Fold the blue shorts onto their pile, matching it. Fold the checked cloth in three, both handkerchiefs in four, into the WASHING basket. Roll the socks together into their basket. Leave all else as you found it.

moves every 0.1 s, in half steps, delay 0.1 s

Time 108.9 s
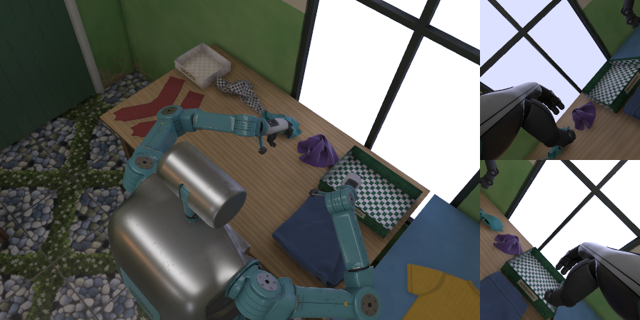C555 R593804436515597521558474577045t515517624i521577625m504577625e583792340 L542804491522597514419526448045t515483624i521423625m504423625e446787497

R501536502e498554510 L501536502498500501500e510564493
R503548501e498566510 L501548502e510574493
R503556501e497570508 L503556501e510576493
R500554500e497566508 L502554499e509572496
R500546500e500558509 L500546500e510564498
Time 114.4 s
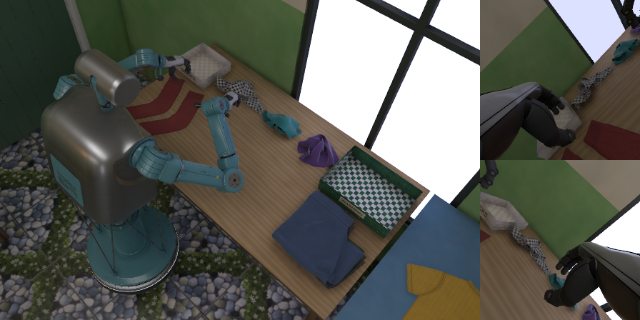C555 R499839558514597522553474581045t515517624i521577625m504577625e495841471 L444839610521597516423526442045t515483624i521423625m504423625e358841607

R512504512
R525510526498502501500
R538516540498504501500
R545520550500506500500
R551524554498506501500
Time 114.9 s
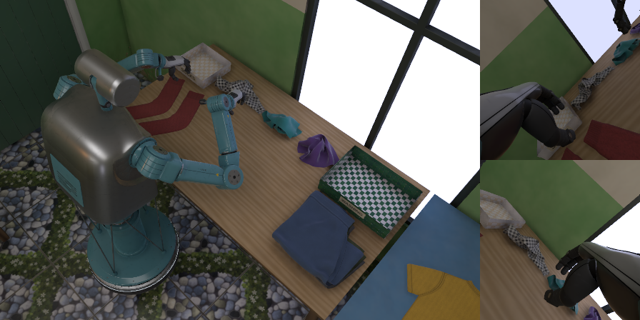C555 R506842566514597520555475580045t515517624i521577625m504577625e494840476 L444839610521597516423526442045t515483624i521423625m504423625e358841607

R552528555498506501500
R551530554498508501500
R548532551498508501500
R544532548500506500500
R542534544500506500500
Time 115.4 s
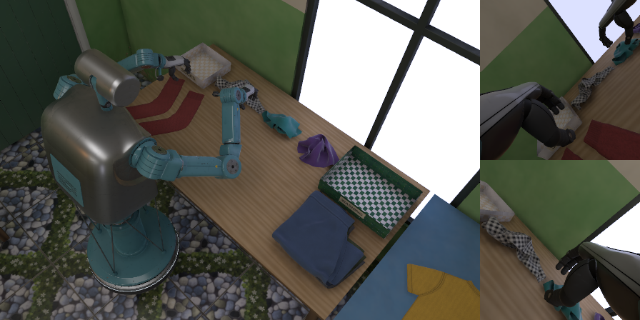C555 R519850580513598517560478577045t515517624i521577625m504577625e492839487 L444839610521597516423526442045t515483624i521423625m504423625e358841607

R538536540498506501500
R535536537498506501500
R531538534496508502500
R530542532497508503500
R528544533495506504500
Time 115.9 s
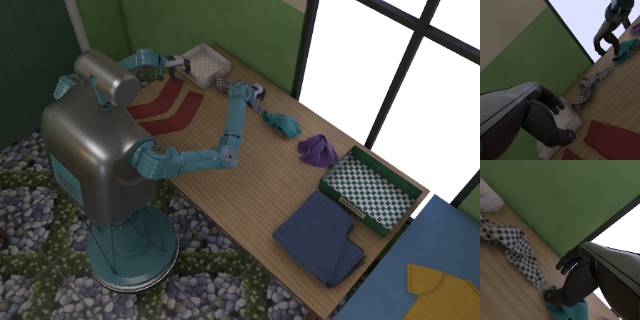C555 R528860589512598513565482574045t515517624i521577625m504577625e489836497 L444839610521597516423526442045t515483624i521423625m504423625e358841607

R527548529495506504500
R522546525495508504500
R518542520495508504500
R513536514495506504500
R508532507497504503500
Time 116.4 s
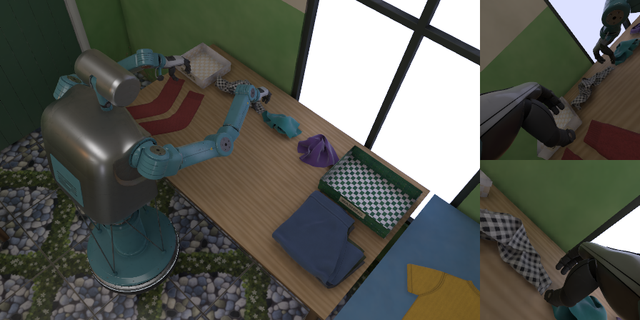C555 R533871595508599508570489570045t515517624i521577625m504577625e485832505 L444839610521597516423526442045t515483624i521423625m504423625e358841607

R503530503497502503500
R502526504
R503522503498502501500
R503522501498502501500
R501518502496500502500
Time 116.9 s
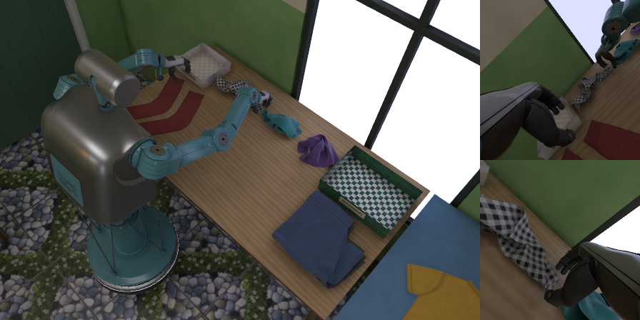C555 R534878596505600505572492569045t515517624i521577625m504577625e482830510 L444839610521597516423526442045t515483624i521423625m504423625e358841607

R501514502497500503500
R501510502
hold
R500508500
hold
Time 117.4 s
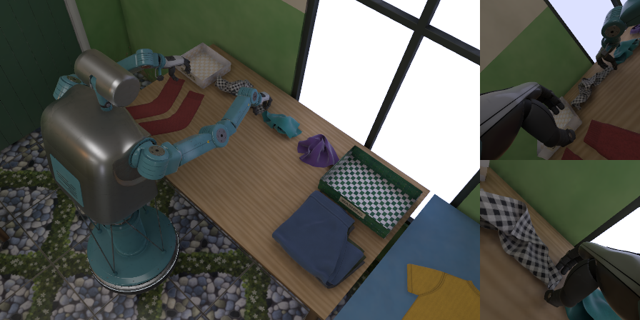C555 R534881596504600504572495569046t515516624i521577625m504577625e481828513 L444839610521597516423526442045t515483624i521423625m504423625e358841607

hold
R500508500500502500500t500503500i500498500m500498500
Rt501505500i500497500
Rt501512499i500493499m500496499
Rt502519497i500489498m500494499
Rt502516498i500492499
